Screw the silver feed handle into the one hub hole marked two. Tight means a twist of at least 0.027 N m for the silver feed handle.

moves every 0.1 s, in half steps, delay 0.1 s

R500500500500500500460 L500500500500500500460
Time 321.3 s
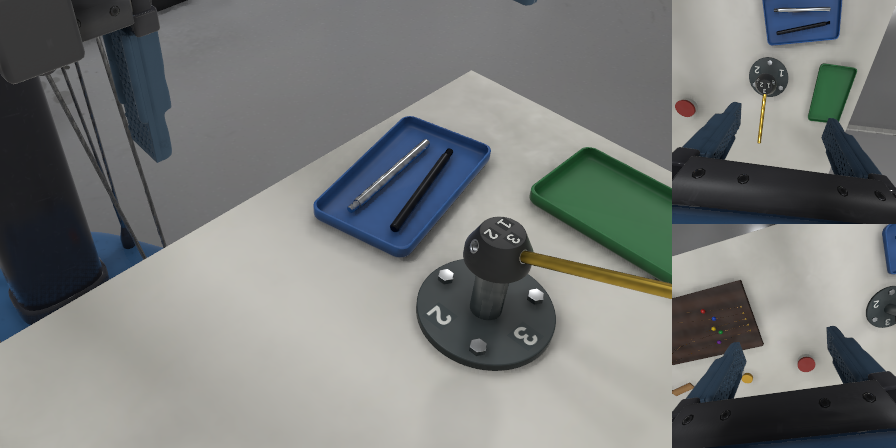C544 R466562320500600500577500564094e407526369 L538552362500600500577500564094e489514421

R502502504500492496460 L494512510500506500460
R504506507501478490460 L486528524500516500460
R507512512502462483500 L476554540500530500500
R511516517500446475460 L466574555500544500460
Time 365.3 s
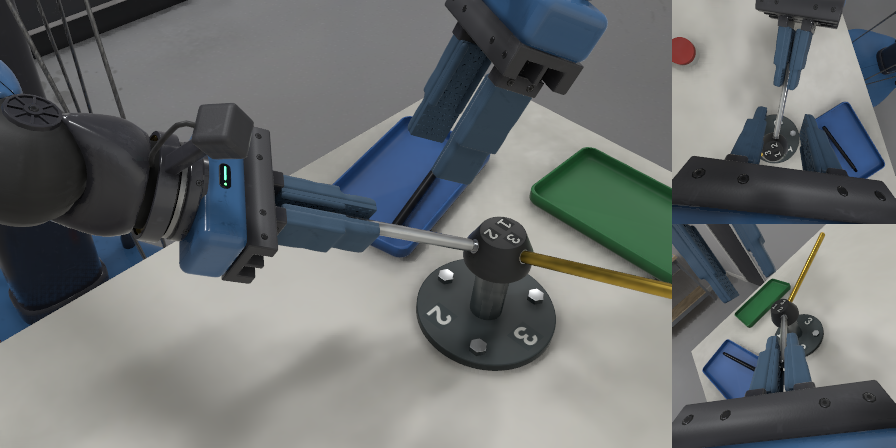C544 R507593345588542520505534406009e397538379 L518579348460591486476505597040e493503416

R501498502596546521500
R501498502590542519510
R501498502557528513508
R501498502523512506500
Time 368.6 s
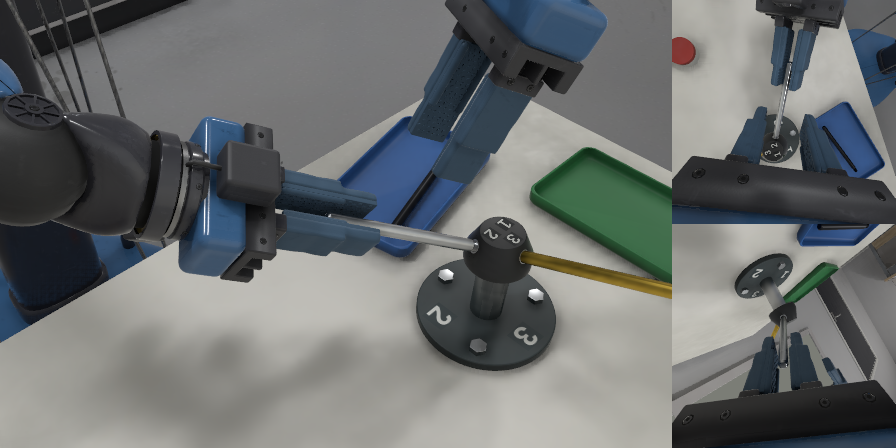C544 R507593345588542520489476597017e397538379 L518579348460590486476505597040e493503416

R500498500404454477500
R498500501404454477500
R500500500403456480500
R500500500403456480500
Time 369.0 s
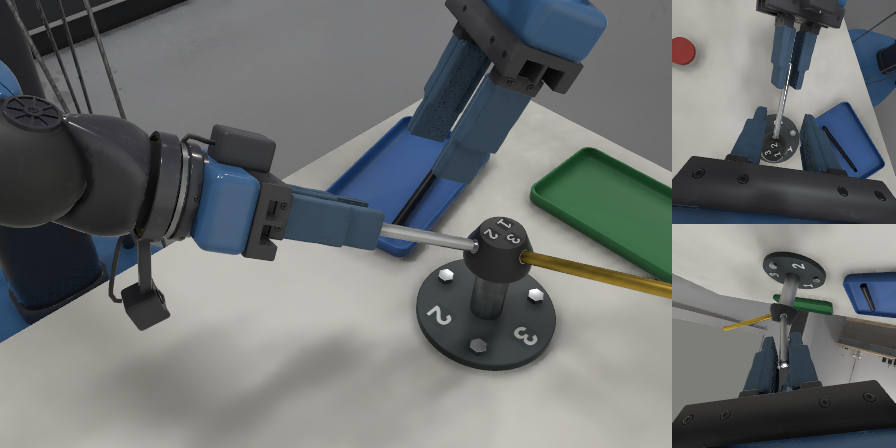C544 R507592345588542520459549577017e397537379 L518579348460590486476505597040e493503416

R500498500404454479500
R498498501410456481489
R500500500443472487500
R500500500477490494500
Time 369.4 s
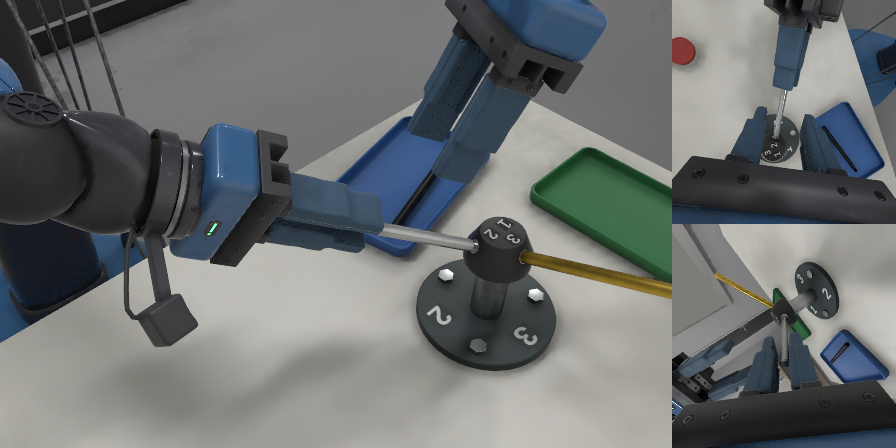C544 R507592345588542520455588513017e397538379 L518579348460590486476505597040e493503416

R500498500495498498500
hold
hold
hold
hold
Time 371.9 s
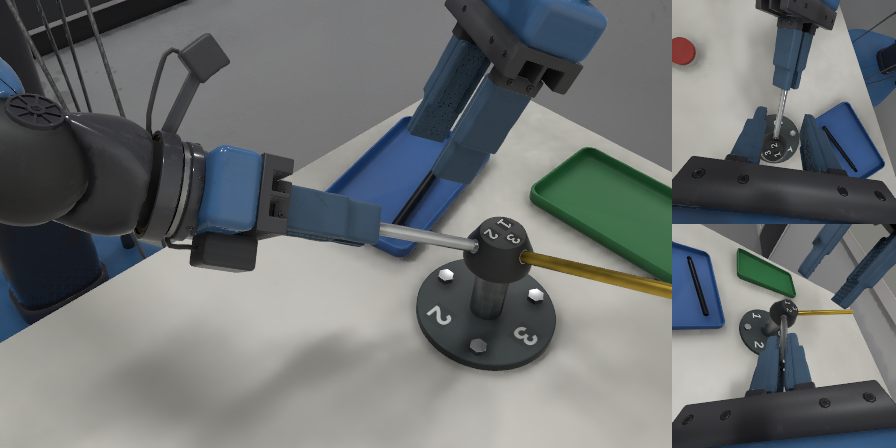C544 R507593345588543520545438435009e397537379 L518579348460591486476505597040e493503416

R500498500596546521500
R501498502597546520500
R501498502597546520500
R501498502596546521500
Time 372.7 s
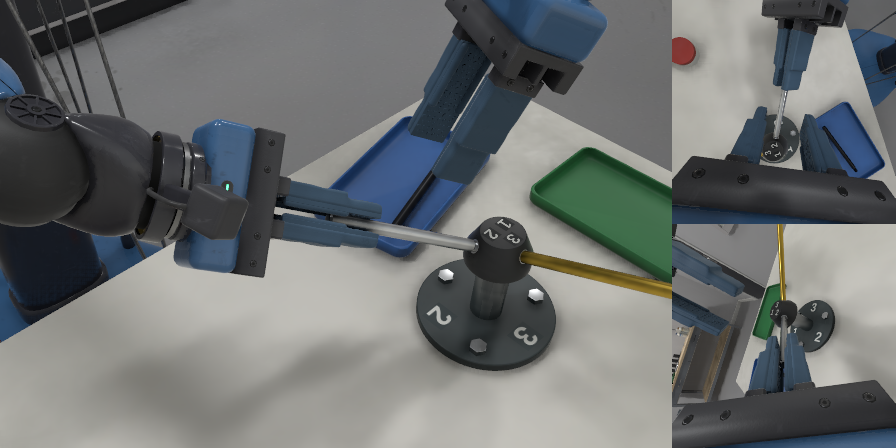C544 R507593345588542520481571433009e397537379 L518579348460591486476505597040e493503416

R501498502559528512500
R499498503523512506500
hold
hold
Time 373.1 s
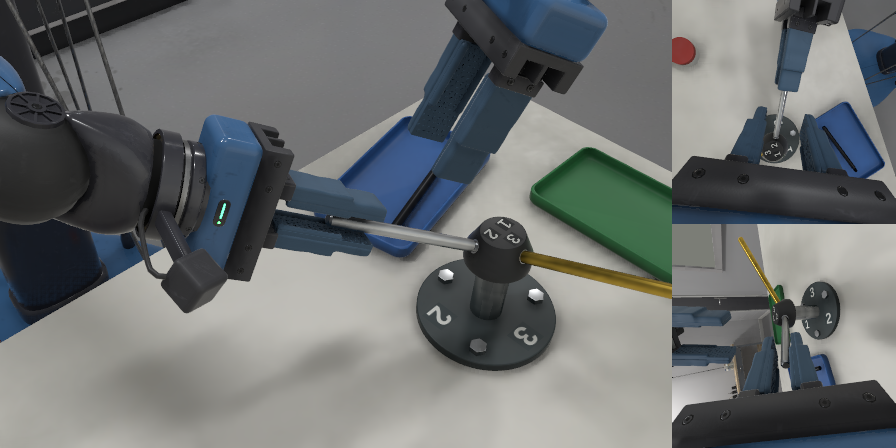C544 R507592345588542520465588467017e397538379 L518579348460591486476505597040e493503416

hold
hold
R499500498
hold
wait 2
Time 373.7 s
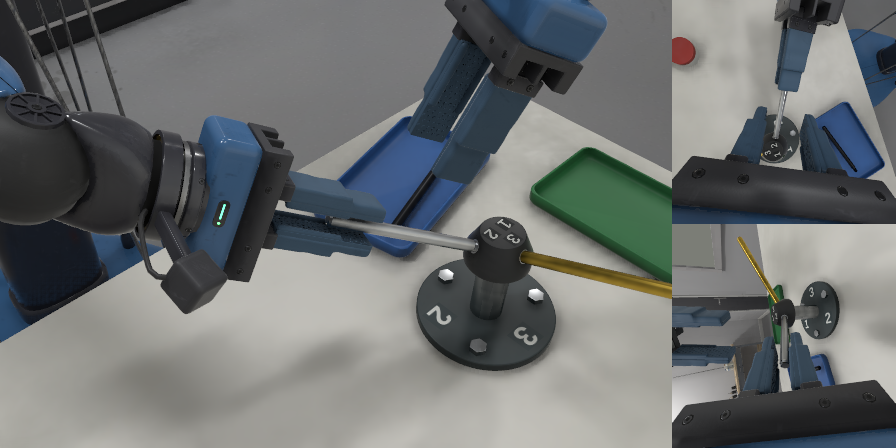C544 R507593345588542520465588467017e397538379 L518579348460590486476505597040e493503416

R501500502459480491500
R500500500418460483500
R498498501404454479500
R498498501404454479500
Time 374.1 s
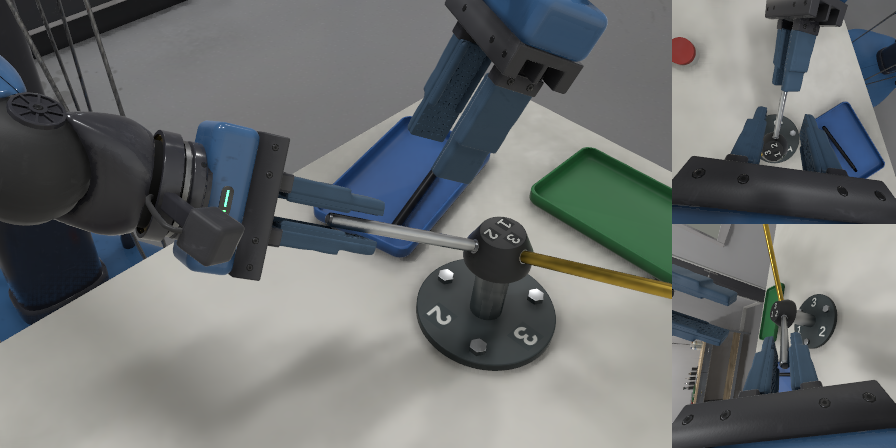C544 R507593345588543520483569430017e397537379 L518579348460590486476505597040e493503416

R500500500404454479500
R500500500404454477500
R500500500404454479500
R498500501404454479500
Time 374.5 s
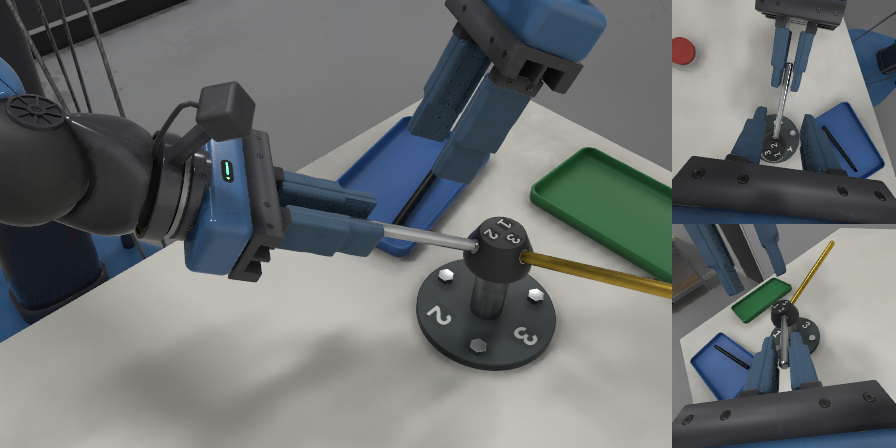C544 R507593345589542520520503402017e397537379 L518579348460590486476505597040e493503416

R500498500404454479500
R500500500403454480500
R500498500402454478500
R498498501404454479500
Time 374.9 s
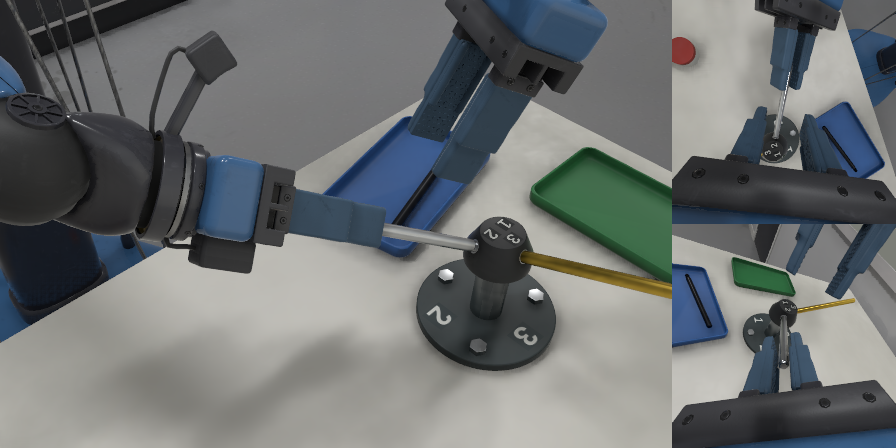C544 R507593345588542520545435439017e397537379 L518579348460590486476505597040e493503416

R498500501404454479500
R500500500404454479500
R500498500404454479500
R500498500403454480500
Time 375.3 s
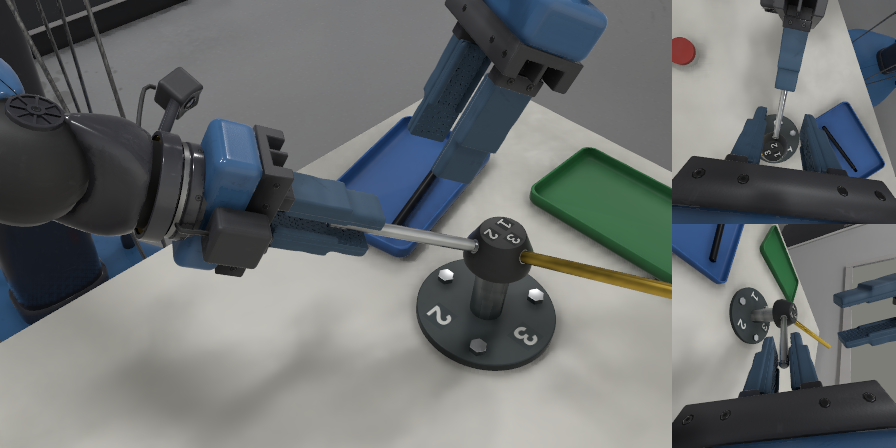C544 R507593345588542520540409515017e397537379 L518579348460591486476505597040e493503416

R500500500402454478500
R501500502404454479500
R500500500404454479500
R498498501403454480500
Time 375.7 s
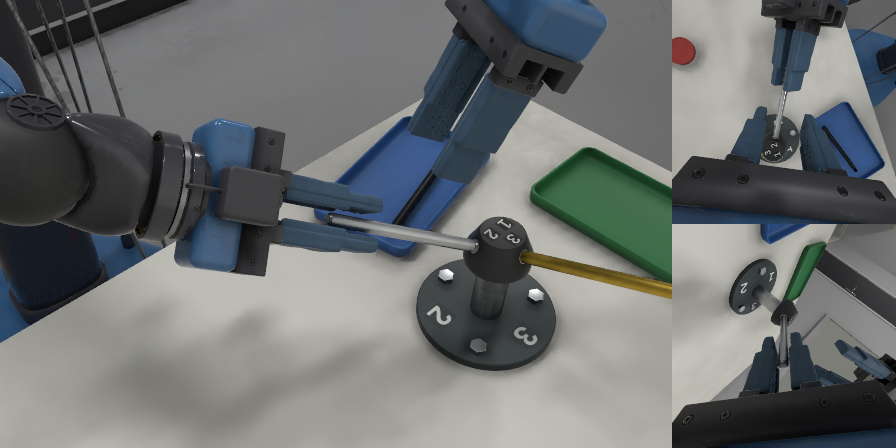C544 R507593345588542520509443582017e397537379 L518579348460590486476505597040e493503416

R498498501403454480500
R501500502404454479500
R500500500404454479500
R500500500403454480500
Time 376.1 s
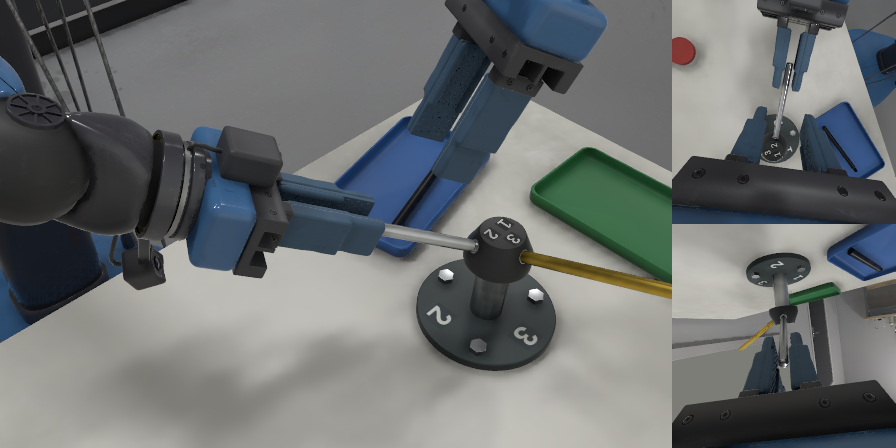C544 R507593345588542520472514595017e397537379 L518579348460591486476505597040e493503416

R500500500402454478500
R500498500404454477500
R498498501404454479500
R498500501410456481489
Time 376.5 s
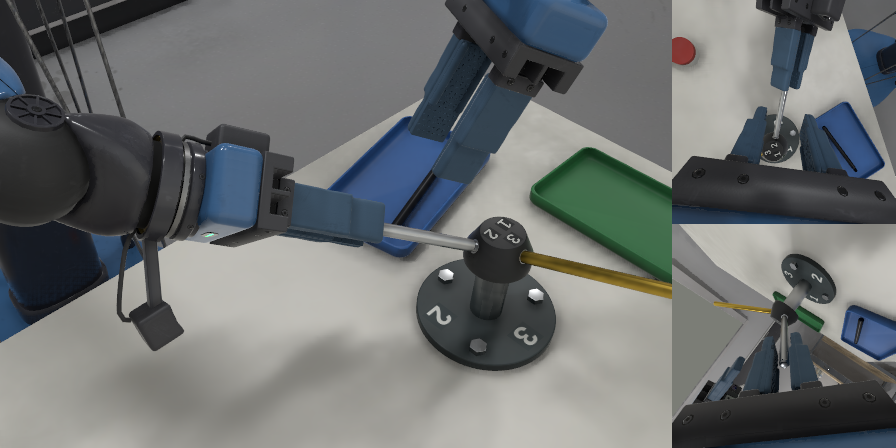C544 R507593345589542520454576546017e397537379 L518579348460590486476505597040e493503416

R500500500443472487500
R500498500478490496500
R500500500495498498500
hold
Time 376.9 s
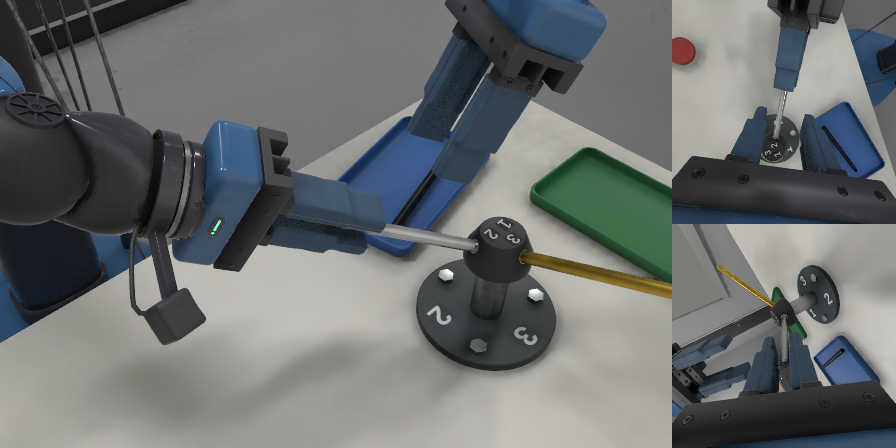C544 R507593345588543520455589508011e397537379 L518579348460590486476505597040e493503416

hold
hold
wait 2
R500498500541520509500
R500498500582540517500
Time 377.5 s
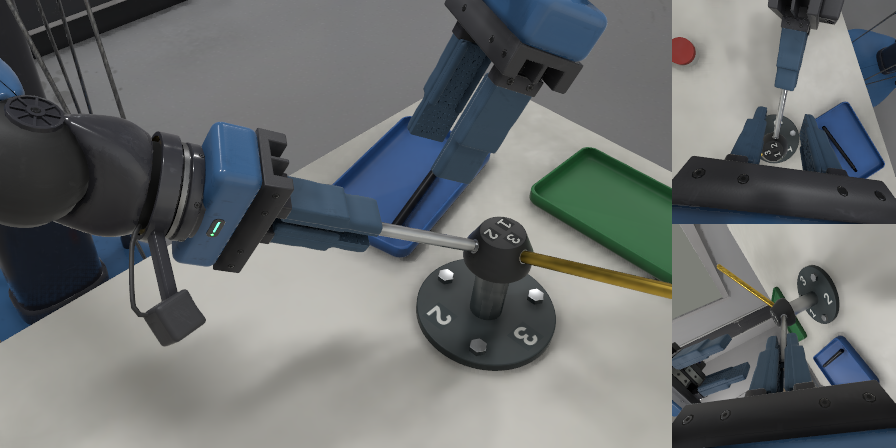C544 R507593345588542520455588513009e397537379 L518579348460591486476505597040e493503416

R500498500596546521500
R500498500596546521500
R500500500596546521500
R500500500596546521500
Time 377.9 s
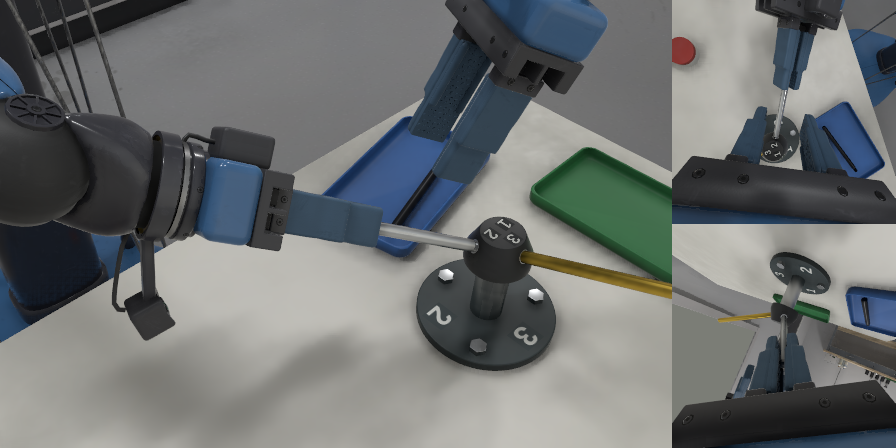C544 R507593345588542520460546580009e397537379 L518579348460590486476505597040e493503416

R500500500596546521500
R501500502596546521500
R501500502596546521500
R501500502596546521500
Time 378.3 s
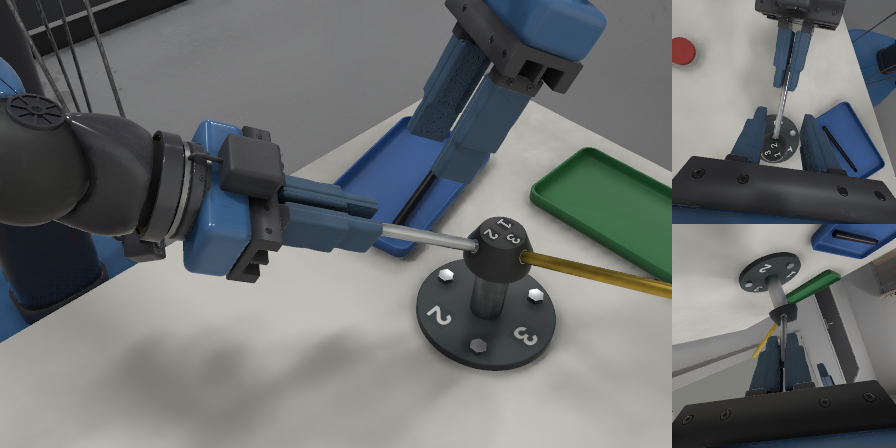C544 R507593345589542520492473596009e397537379 L518579348460591486476505597040e493503416

R501500502597546520500
R499500503597546520500
R499498503596546521500
R499498503597546520500
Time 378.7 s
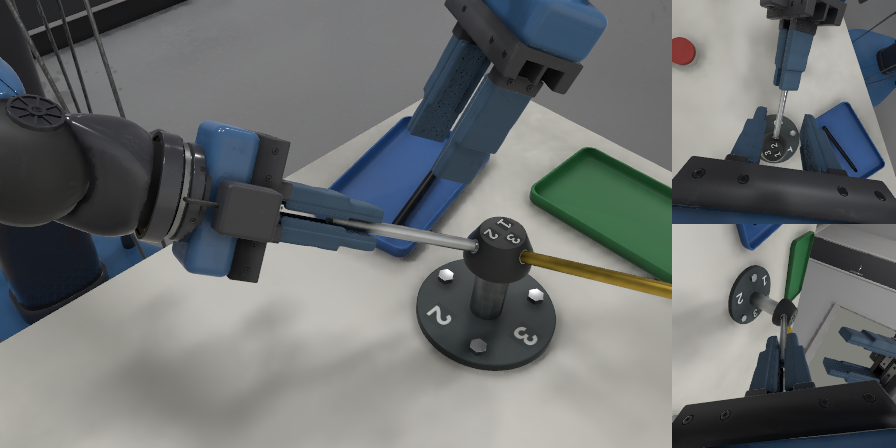C544 R507593344589542520528418549009e397537379 L518579348460591486476505597040e493503416

R499498503597546520500
R501498502597546520500
R501498502596544521500
R501498502596546521500
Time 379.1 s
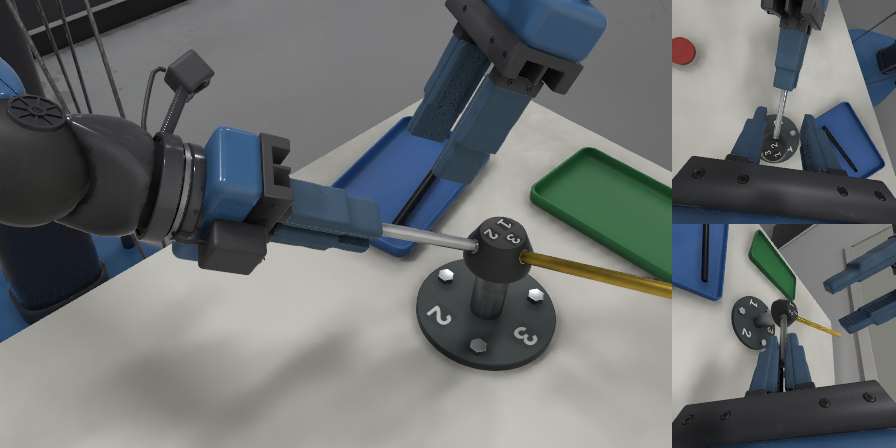C544 R507593344588542520547417470009e397537379 L518579348460591486476505597040e493503416

R501498502597546520500
R501498502597546520500
R501498502596546521500
R501498502596546521500
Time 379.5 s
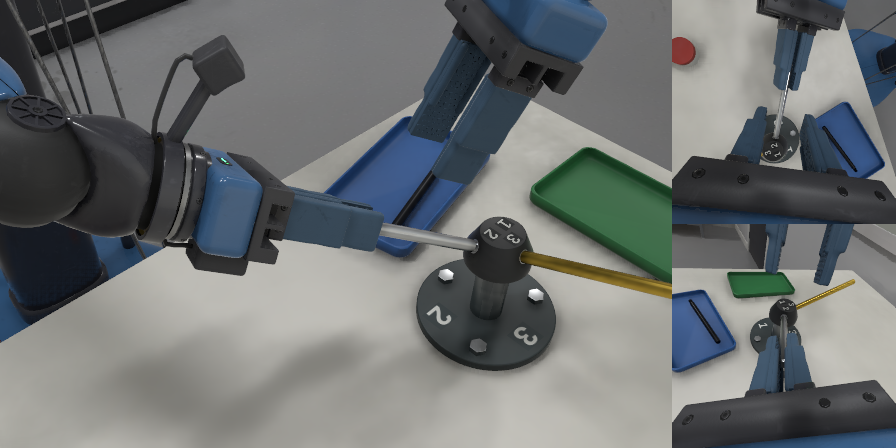C544 R507593345588543520534470411009e397537379 L518579348460591486476505597040e493503416

R501498502597546520500
R501498502596546521500
R501498502596546521500
R501498502596546521500
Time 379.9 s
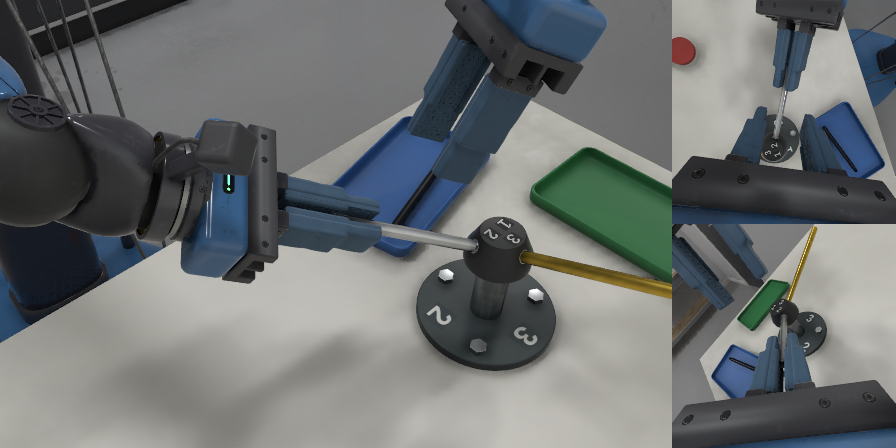C544 R507593345588543520500543410009e397537379 L518579348460591486476505597040e493503416

R501498502596546521500
R501498502590544519510
R500498500557528513508
R500498500522510504500
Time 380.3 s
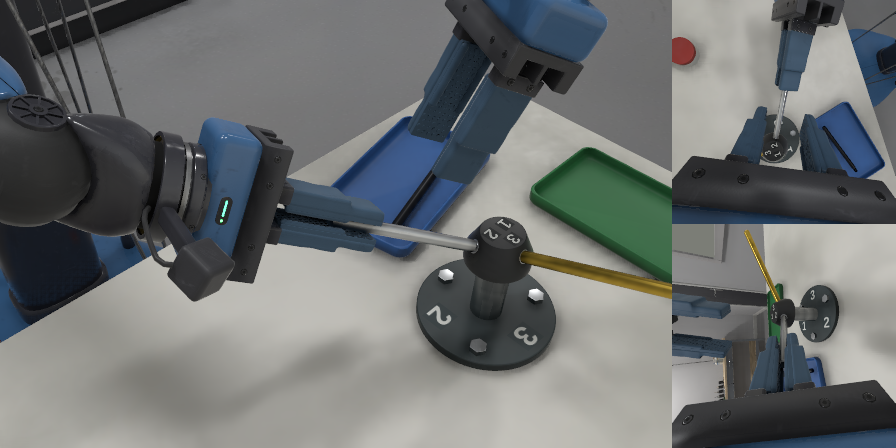C544 R507593345588542520467586461009e397537379 L518579348460591486476505597040e493503416

hold
hold
hold
R500500500
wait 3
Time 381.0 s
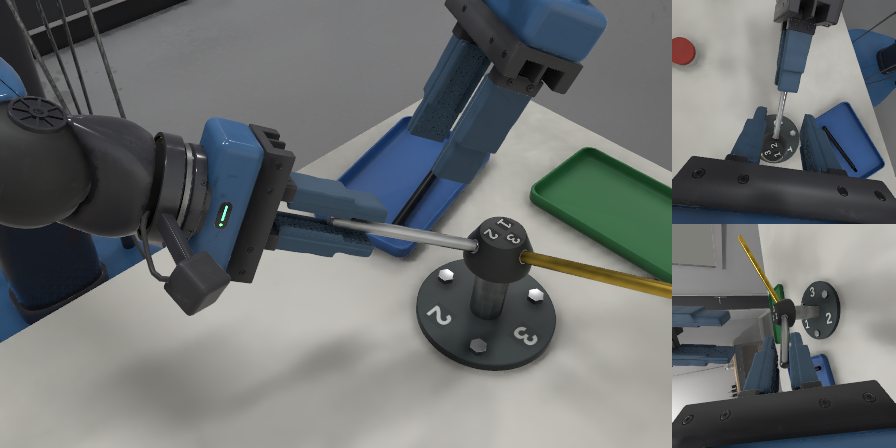C544 R507593345589542520466588466017e398537379 L518579348460590486476505597040e493503416

R498500501459482492500
R498500501418462483500
R500498500404454479500
R500498500404454479500
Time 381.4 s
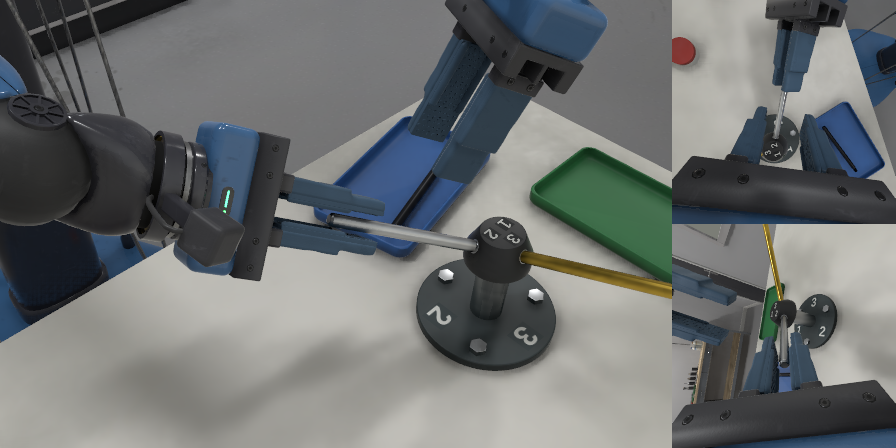C544 R507593345588542520483569430017e397537379 L518579348460590486476505597040e493503416

R500500500404454479500
R501500502404454479500
R500498500404454477500
R498498501404454477500
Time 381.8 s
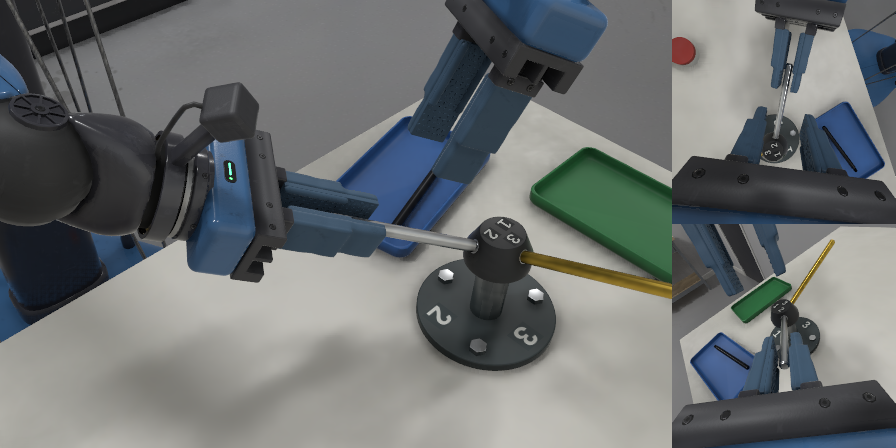C544 R508593345588542520520503402017e398537379 L518579348460590486476505597040e493503416

R498500501404454479500
R500500500403454480500
R500500500403454480500
R500500500404454479500
